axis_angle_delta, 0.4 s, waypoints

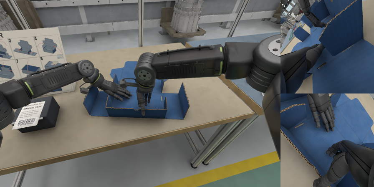R 475 -6 46, -45 -5 -89, 88 11 -46, 71, tips 13 -6 103, 18 78 105, 3 78 105, -11 79 102, -23 77 91. L 572 139 -9, 1 4 -100, -9 99 4, 27, tips 46 -87 63, 23 -121 81, 4 -132 81, -15 -123 80, -34 -104 71. Base. Head 0 45. Camera 131 1 473, 71 0 -70, 0 -100 0

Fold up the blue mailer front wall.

right position: -0.4 0.3 -2.1; rotation: -0.10 0.98 -0.15 14.8; gripper: 7.4; thumb: -0.1 -0.1 0.0; index: 0.0 0.1 0.0; middle: 0.0 0.1 0.0; ring: 0.0 0.0 0.0; little: -0.1 0.3 -0.1
left position: -0.3 0.3 -1.7; rotation: 0.95 0.27 -0.13 5.8; gripper: 1.1; thumb: 0.0 0.0 0.0; index: 0.1 0.6 0.6; middle: 0.2 2.9 2.3; ring: 0.0 0.4 0.3; little: 0.0 0.0 0.0
base: 0.0 0.0 0.0
